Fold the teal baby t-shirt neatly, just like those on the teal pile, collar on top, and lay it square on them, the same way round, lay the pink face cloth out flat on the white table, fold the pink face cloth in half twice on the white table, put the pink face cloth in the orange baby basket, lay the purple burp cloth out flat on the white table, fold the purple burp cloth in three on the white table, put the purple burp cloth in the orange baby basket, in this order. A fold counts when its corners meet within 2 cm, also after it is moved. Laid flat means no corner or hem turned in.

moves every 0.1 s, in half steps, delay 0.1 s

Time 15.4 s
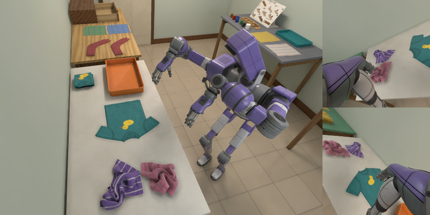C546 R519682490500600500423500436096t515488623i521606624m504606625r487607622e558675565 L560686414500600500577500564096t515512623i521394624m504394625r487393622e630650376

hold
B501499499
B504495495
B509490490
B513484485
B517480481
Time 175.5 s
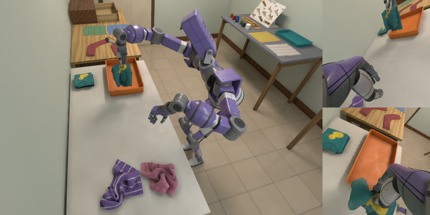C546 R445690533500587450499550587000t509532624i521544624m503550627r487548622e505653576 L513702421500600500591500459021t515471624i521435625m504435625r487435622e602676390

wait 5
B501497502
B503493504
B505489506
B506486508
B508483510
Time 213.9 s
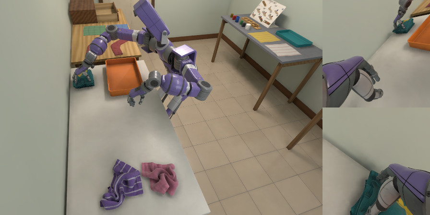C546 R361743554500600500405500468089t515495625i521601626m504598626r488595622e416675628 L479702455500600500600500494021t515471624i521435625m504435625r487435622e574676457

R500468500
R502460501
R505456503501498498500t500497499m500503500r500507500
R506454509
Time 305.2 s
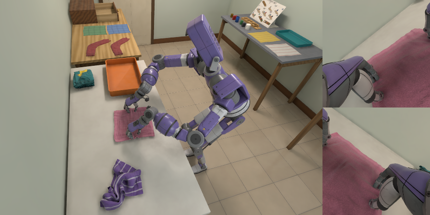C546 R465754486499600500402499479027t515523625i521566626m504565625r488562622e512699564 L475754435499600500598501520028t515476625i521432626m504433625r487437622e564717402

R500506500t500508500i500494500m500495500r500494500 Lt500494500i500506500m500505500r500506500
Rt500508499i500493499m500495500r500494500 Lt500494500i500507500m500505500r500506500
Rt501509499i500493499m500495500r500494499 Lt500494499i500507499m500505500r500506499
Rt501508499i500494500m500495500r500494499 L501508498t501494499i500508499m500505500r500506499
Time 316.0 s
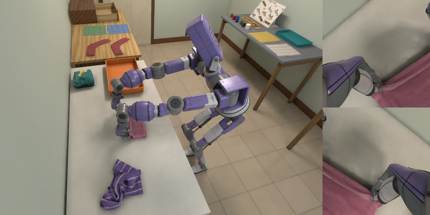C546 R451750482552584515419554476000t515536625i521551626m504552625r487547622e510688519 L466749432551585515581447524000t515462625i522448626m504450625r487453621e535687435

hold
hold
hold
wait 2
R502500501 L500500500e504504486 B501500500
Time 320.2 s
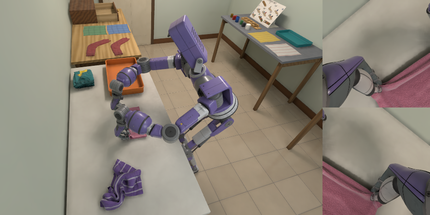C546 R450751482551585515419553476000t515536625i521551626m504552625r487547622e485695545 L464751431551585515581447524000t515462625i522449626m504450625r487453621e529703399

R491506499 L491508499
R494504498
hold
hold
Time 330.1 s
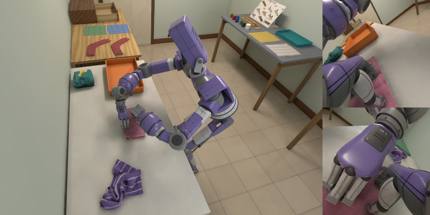C546 R459753457500600500528500404049t515514625i521579626m504577626r487577622e487704541 L478753464499600500528501404050t515487624i521422625m504422625r487423621e539713394

Rt500505500i500494500m500494500r500494500 Li500505500m500505500r500505500
R499506502i500493500m500494500r500494500 Lt500495500m500505500r500505500
Rt500506499i500493499m500494499r500494500 Lt500495500i500505500r500505500
Rt500507499i500493499m500494499r500494500 Lt500495500i500505500m500505500r500505500
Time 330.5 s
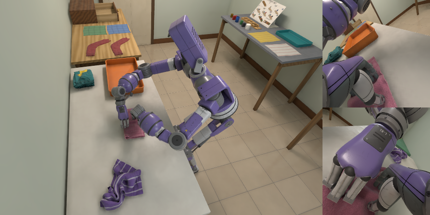C546 R459753457500600500528500404040t515517625i521572626m504571626r487570622e487704541 L478753464499600500528501404043t515484624i521426625m504427625r488429622e539713394

Ri500493500m500495500r500494500 L501506498t500494500m500505500r500505500
Rt500505500i500495500m500496500r500494500 Li500505500r500505500
Rt500505500i500495500m500496500r500494500 Lt501494500i500505500m500505500r500505500
Rt500505500i500493499m500495500r500494500 Lt501494500i500505500m500505500r500505500
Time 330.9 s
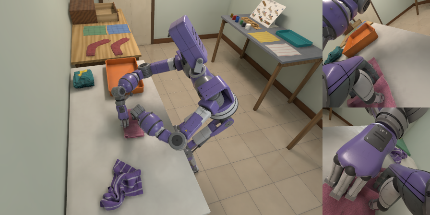C546 R459753457500600500528500404029t515522625i521567626m504566625r487563622e487704541 L478753464499600500528500404035t514481625i521430625m504432625r488435622e539713394

Rt500506500m500495500r500494500 L501508498t501493500i500505500m500505500r500505500
Rt500507500i500494500m500495500r500494500 Lt500493500i500505500m500505500r500505500
Rt500507500i500495500m500495500r500494500 Lt500492500i500506500m500505500r500505500
Rt500508499i500495500m500495500r500494499 Lt500492500i500506500m500506500r500505500
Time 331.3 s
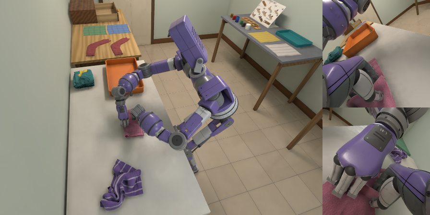C546 R459753457500600500528500404020t514526625i521561626m504561625r487555622e487704541 L478753464499600500528500404026t515477625i521435626m504436626r487441622e539713394

R497508501t501509500i500493500m500494500r500494499 Lt500491499i500507499m500506499r500505500
Rt501504499i500493499m500494499r500495500 Lt501496499i500507499m500506499r500505500
R499506502i500492499m500493499 L499508497i500507500m500506500r500505500
Ri500494499m500493499 Lm500506500r500506500
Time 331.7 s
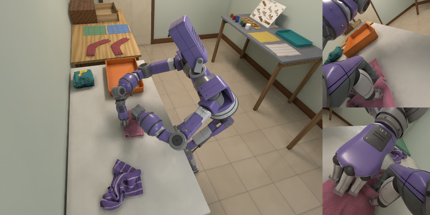C546 R459753456500600500528500404015t515527626i521557626m504557626r487548622e487704541 L478753464499600500528500404017t514473625i521441626m504441626r487447622e539713394

Ri500497499m500493499 L501508498i500507499m500506499r500505500
Rt501518496i499491496m501495497 L501508498i500508499m500507499
Rt503531490i498484493m501492495 Li500507499m500507499
Rt504540483i498479490m501490493 Li500507498m500506499
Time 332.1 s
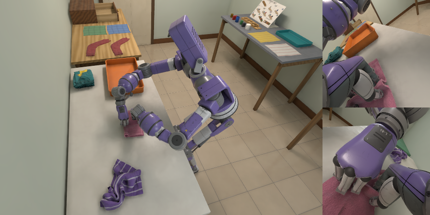C546 R459753456500600500528500404010t515529625i521554626m504554626r487547622e487704541 L478753464499600500528501404012t515474625i521447626m504446626r487452622e539713394

Ri499479490m500491495 Lt500494499i499503499m500502499
Rt505535484i499478490 Lt501481495i499509496m501505497
Rm501491496 Lt503469489i498515493m501508495
R497506501t505535484i498477490m501490496 Lt504462484i497520490m501511494
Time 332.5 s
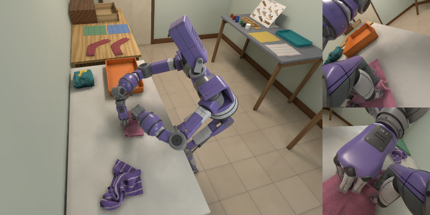C546 R459753457500600500528500404006t515532624i521554626m503553624r487547622e487704541 L478753464499600500528500404008t515472625i521450625m504448626r487452622e539713394

Rt504536484 L501508498
Rm500489495
Rt504538483i497477489 Lt504464485i497520490m501511495
hold
Li497521490
Rm502489495 L501510498t504463484m502512494
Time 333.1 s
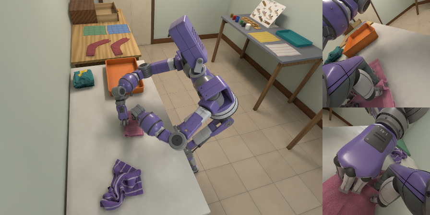C546 R459753456500600500528500404005t515532625i521552626m503551625r487547622e487704541 L478753464499600500528500404005t515470624i522451625m503450625r487452622e539713394

Li497522489
hold
Ri497477489 Lt505462484
R496502502 L501504498
R496492502 L501494498
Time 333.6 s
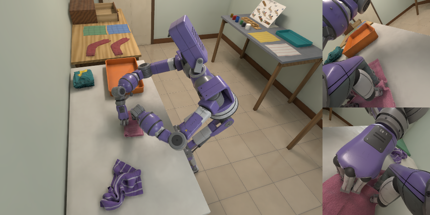C546 R459753456500600500528500404005t515531625i521552626m503551625r487547622e487704541 L478753464499600500528500404004t515470625i521452625m502450625r487452622e539713394

R497482501t504539483i497477489 L501482498m503512494
R496474499 L501474498t504461483
R497466501 L502466501
R498460499t504539482i497476488m502488494 L501460503499500497500
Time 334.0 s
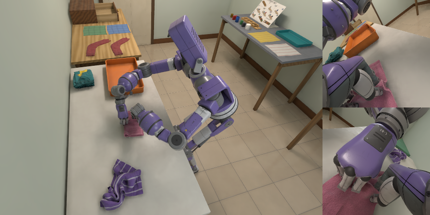C546 R458750457500600500528500404004t515532625i522552626m503551626r487547622e487702541 L478750464500600500528500404004t516470625i521452625m506450626r487452622e538712394

R497456501 L502458504
R499456502 L502456504
R498454503 L504456505
R499454504502500501500 L505456508
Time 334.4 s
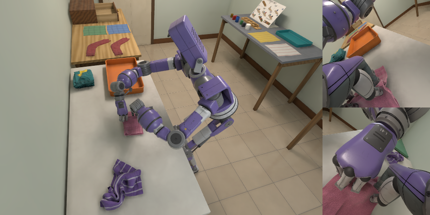C546 R459742457500600500528500404004t515532625i521552626m501550625r487547622e486699542 L478741465501600500528500404004t516470625i521452625m507450626r487452622e536708394

R500456507 L505458510
R501458510 L504460512
R501460513e495476511 L505462515
R504462517e496476517 L506464520
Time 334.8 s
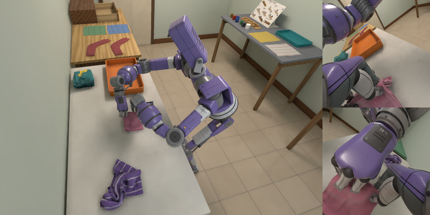C546 R459733458500600501528501404004t515532625i521552626m501550625r487547622e485695543 L479732466501600500529500404004t516470625i521452625m507450626r487452622e534704394

R505464522 L507464526
R505466529 L508468532
R504468534 L507470538
R505472537 L507476540
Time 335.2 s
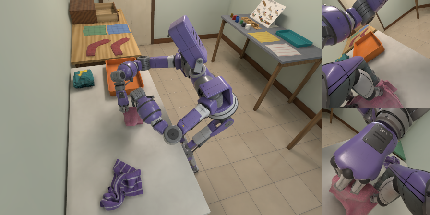C546 R460725462500600501528501404004t515532625i521552626m502550626r487547622e484691548 L480725471501600500528499404004t516470625i521452625m507450626r487452622e530701396

R502480537 L505482539
R499486538 L504488538e482488520
R497492538 L501492539e481490521
R497492541 L499494542e481492526
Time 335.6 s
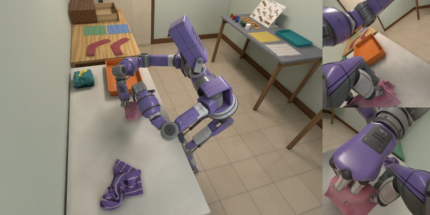C546 R461721470500600501528501404004t515532625i521552626m502550626r487547622e485690554 L481721479501600500528499404004t516470625i521452625m507450626r487452622e526699400

R495496540 L498496544
R494496539 L497498541
R494498532 L498500532
R495496523 L498500525
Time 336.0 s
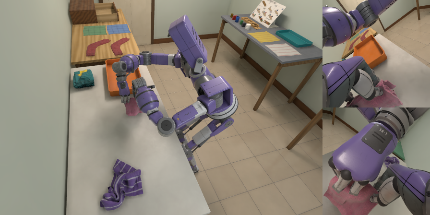C546 R460720478500600501528501404004t515532625i521552626m502550626r487547622e487690561 L480720487501600500528499404004t516470625i521452625m507450626r487452622e522698406

R495498516 L499500516
hold
L501500503
hold
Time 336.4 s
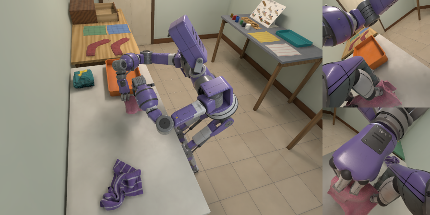C546 R460720482500600501528501404004t515532625i521552626m502550626r487547622e488690563 L479720491501600500528499404004t516470625i521452625m507450626r487452622e521697409

L502500501
hold
hold
hold
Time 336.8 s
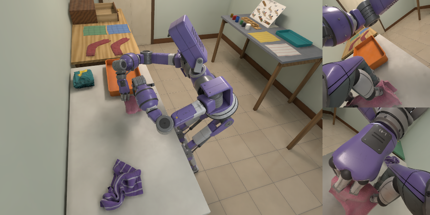C546 R460720482500600501528501404004t515532625i521552626m502550626r487547622e488690563 L479720491501600500529500404004t516470625i521452625m507450626r487452622e521697409

hold
hold
hold
hold
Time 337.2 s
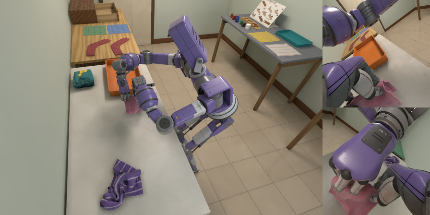C546 R460720482500600501528501404004t515532625i521552626m502550626r487547622e488690563 L479720491501600500529500404004t516470625i521452625m507450626r487452622e521697409

hold
hold
hold
hold
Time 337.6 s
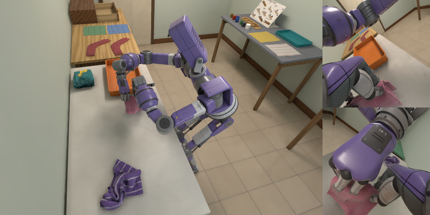C546 R460720482500600501528501404004t515532625i521552626m502550626r487547622e488690563 L479720491501600500529500404004t516470625i521451625m507450626r487452622e521697409

hold
hold
hold
R498504499 L503506499502500501500
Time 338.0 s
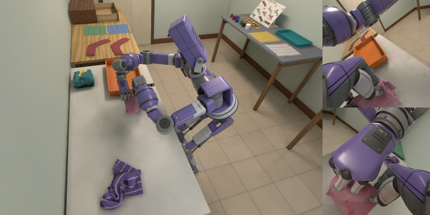C546 R460720482500600501528501404004t515532625i521552626m502550626r487547622e488690563 L479720491501600500529500404004t516470625i521451625m507450626r487452622e521697409

R499512497502500501500 L501514498
R502522494 L503522495503500502500
R501528491504500501500 L504528493506500502500
R503530488506500502500 L505532489508500503500
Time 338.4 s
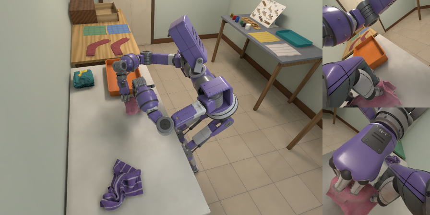C546 R460722481500600501528502404004t515532625i521552626m502550626r487547622e488691563 L480722490500600501529501404004t516470625i521451625m507450626r487452622e522699408

R505528484508500503500 L505532484508500503500
R505524482508500503500i497476488 L508526481508500503500
R505518477508500503500e491496477 L507518478508500503500
R507510474508500503500e491492477 L507512474509500501500
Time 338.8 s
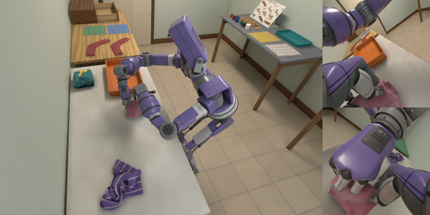C546 R461728479499600506528507404004t515532625i521552626m502550625r487547622e488692560 L481728488498600506528507404004t516469625i521451625m507450626r487452622e527705404

R508508469509500504500 L510510470511500502500
R510506466509500504500 L512508467511500502500
R511506462509500504500 L512508463509500504500
R511504462509500504500 L512506460509500504500
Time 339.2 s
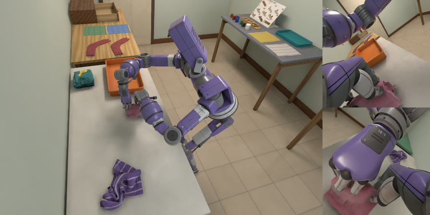C546 R463730473497599513528513405004t515532625i521552626m502550625r487547622e486691554 L482730482496599513528514405004t516469625i521451625m507450626r487452622e533709398

R512506460511498502500t504540482 L513506461511500502500
R512506460512498503500 L512506460511500502500
R511508462511500505500 L512508463511500502500
R510508463509500504500 L512510463511500502500
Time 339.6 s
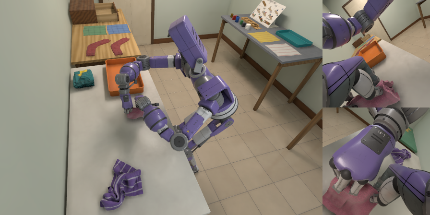C546 R465732465494598520528521406004t515531626i521551626m502550625r487547622e484690544 L485731474493598520528521406004t516469625i522451625m507449627r487452622e541711391

R508510465509500504500 L511512464511500502500e539504473
R510512466511500502500 L510514466511500502500
R509514468509500504500 L510516466508500503500
R509514468509500504500 L510516466508500503500
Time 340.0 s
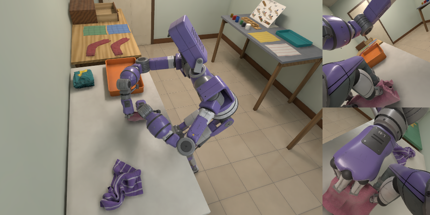C546 R467734457492596527527528408004t515531626i521551626m502549625r487547622e483689535 L487734467492596528527529408004t516469625i522450625m507449627r487452622e550713385

R510516466509500504500e501488455 L511518469511500502500
R509516468509500504500e502490456 L511518469511500502500
R509518468511500502500 L510520466511500502500
R509518468511500502500 L509518468509500504500
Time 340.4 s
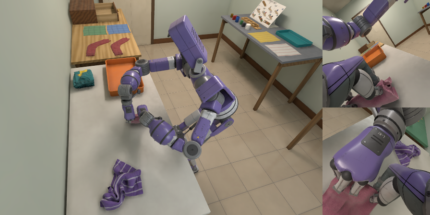C546 R469737451490594533527535410004t515531626i521551626m502549625r487547622e483688526 L489737460490594534527535410004t516468625i522450626m508449627r487452622e558715382

R509518468509500504500 L511520469511500502500
R509518468509500504500 L511520469509500501500
R508518469509500504500 L510520470509500501500
R508518469509500504500 L510520470508500503500
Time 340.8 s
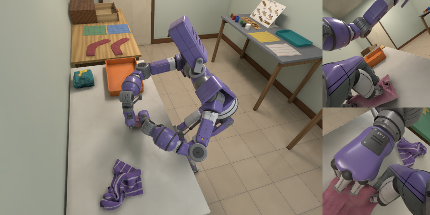C546 R471741445488591540526541413004t515531626i521551626m502549625r487547622e485689517 L491741454488591540526542413004t516468625i522450626m508449627r487452622e565717380

R508520469509500504500 L511522469509500504500
R507520471508500503500 L510522470509500504500
R508522469508498503500 L510524470509500501500
R507520474508498503500 L509522475507500500500
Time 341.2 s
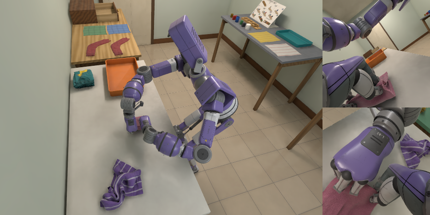C546 R473745438487588546525548416004t515531626i521551626m502549625r487547622e489689507 L492745447485588546525548416004t516468625i522450626m508449627r487452622e571719380

R507516478508500503500 L507518478506502502500
R504512483506500502500 L505514484506502502500
R503510488 L504510491
R502506494502500501500 L503508495
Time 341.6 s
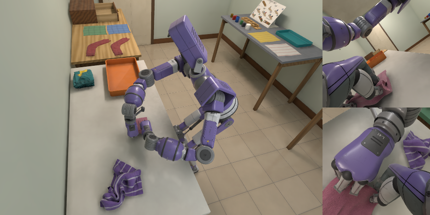C546 R474748434485585550524552418004t515531626i521551626m502549625r487547622e492690499 L494748443485585550524553418004t516468625i522450626m508449627r487452622e574720380

hold
hold
hold
R505496477 L507498478
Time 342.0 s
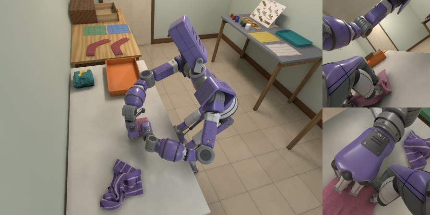C546 R475749433485585550524553418004t515531626i521551626m502549625r487547622e493690498 L494749442485585551524553419004t516468625i522450626m508449627r487452622e575721380

R510494459 L513496458
R510494463502500501500 L511498464
R503498485 L505500484499500497500
hold
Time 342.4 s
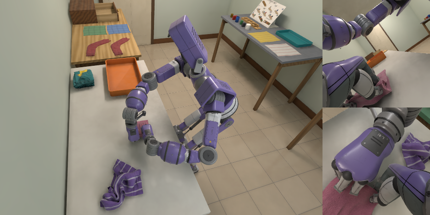C546 R476748427485585551524553419004t515531626i522551626m502549625r487547622e497689491 L496749436485585551524553419004t516468625i522450626m508449627r487452623e577719378

hold
hold
R499502497 L501504498
R501506496 L502508497
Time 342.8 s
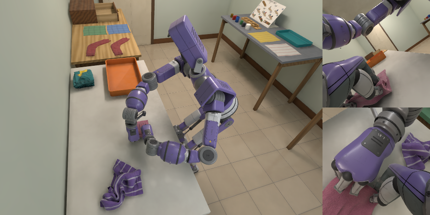C546 R476748427485585551524553419004t515531626i522551626m502549625r487547622e497689491 L496748436485585550524553418004t516468625i522450626m508449627r487452623e577719378

R502508494 L503510495502500501500
R502508494 L503508495
R501504496 Le502494497
hold
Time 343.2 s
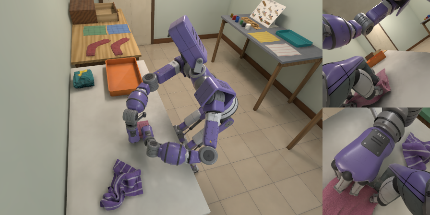C546 R477750426485585551524553419004t515531626i522551626m502549625r487547622e499690489 L496750435485585551524553419004t516468625i522450626m508448627r487451623e578719379

L500502500
hold
hold
R501500496498500499500t504540482i497477489m503490495 L502502497499500497500t503465485i497522489
R501502491497500498500t503530488i498486493m502496497r500505500 L504504491496500495500t502474490i498513494m497508495r500497500
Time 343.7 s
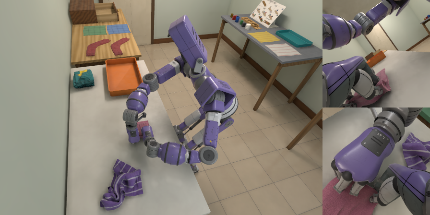C546 R477750425485585551524553419004t515531626i521551626m502549625r487547622e499690489 L496750434485585551524553419004t516468625i522450626m508448627r487451623e578718378

R502502487494500498500t501511496i500504500m502508500r500510500 L504504486495500497500t500491497i499496500m497496498r500488500
R502500487494500498500t500497499i500513500m501513500r499521502 L504504486494500498500t499504500i500487500m498488499r500486499
R503500488494498498500t500494499i501514500m501513500r500515501 L503502488494500498500t500507500i500487500m499488499r501488499
R505502489494498498500t500492500i500513499m501513500r500510499 L502500489494500498500t500508500i500486498m499488498r501491499
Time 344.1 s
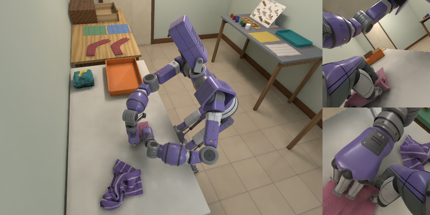C546 R477750423486587547525549417013t515532625i521560626m504559625r487562623e500690488 L497751432486587548525550417013t515468624i521440626m505440626r487440622e578717377

R505502489494500498500i500506499m501507500 L502500489495500497500t500505500i500493499m499493499
R503500488t500499500i500501499m500502500 L503500488495500497500t500501500i500498499m500498499r500497500
R503500488495500497500i500498500 L503500488494500498500i500502500m500501500
R505500489494500498500 L503500488494500498500t500495499i500501500m500500501r500502500
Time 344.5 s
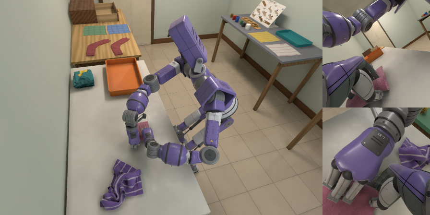C546 R478750420487589544525546415027t515526624i521568625m504568625r487568621e500691487 L498751429488589545526546415027t515474624i521431625m504432625r488433621e578716376

R504502491494500498500t500501500 L504500491494500498500t500490498i500502499m500501500
R502502489494500498500 L504500491494500498500t501487497i500504499
R503500488494500498500 L503500488494500498500t501491498i500503499m500502499
R503500488494500498500 L503500488494500498500t500496499r500501500
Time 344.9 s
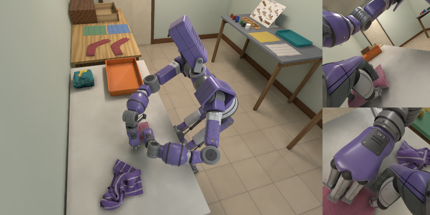C546 R479751418488591540526542413025t515526625i521567625m504567625r487568621e501691487 L498751427489591540526542413015t516463622i521435624m504433625r488435621e579714375

R505498489494500498500 L503500488494500498500t500501501r500502500
R505496489494500498500 L503496488494500498500t500503502i500499501
R502494489494500498500 L502494489494500498500t500504502i500498501m500500501
R503492488494500498500 L502492489r500501500
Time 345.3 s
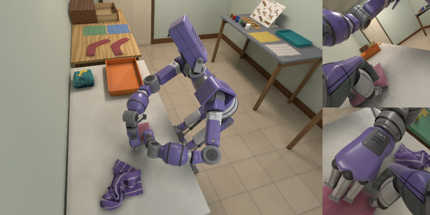C546 R480750415489593536526538411025t515527624i521567625m504567625r487568621e501692487 L499751424490593536527538411015t516464623i521435624m504434624r488436621e579713374

R503490488 L505492489496500499500r500502500
R503490488496500499500 L505490489494500498500t499508501r500496500
R503494492497500498500 L503494492
hold
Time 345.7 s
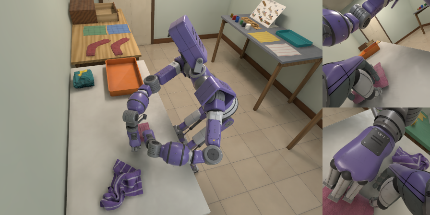C546 R480748413490594533527535410025t515527624i521567625m504567625r487568621e501691486 L500749422491594533527534410020t515469624i521434625m504434625r488436621e580710373

hold
hold
R498488503497500501500e485484512 L500494500
R496474507e480474520 L499486497498500499500
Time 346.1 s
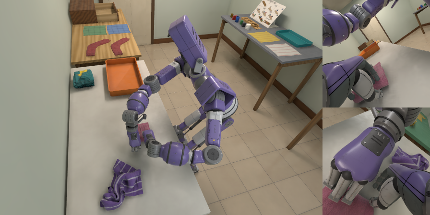C546 R481748413491594533527534410025t515527624i521567625m504567625r487568621e501691486 L500749421491594533527534410024t515473625i521434625m504434625r488433621e580710373

R492458516496500499500e471472534 L502478494
R494452520492500497500 L502476494496500499500
R490454530489500495500 L502476494496500499500
R489462538486500496500 L502478494496500499500
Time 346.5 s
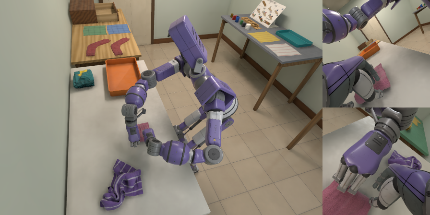C546 R479740416491595528527530408025t515527624i521567625m504567625r487568621e496686492 L500744420491595531527532409024t515473625i521434625m504434625r488433621e580708372

R489478550484500495500 L501482496496500499500
R491490558483500494500 L499488497
R490496570481500492500 L499492497497500498500
R492496578478500493500 L499494497
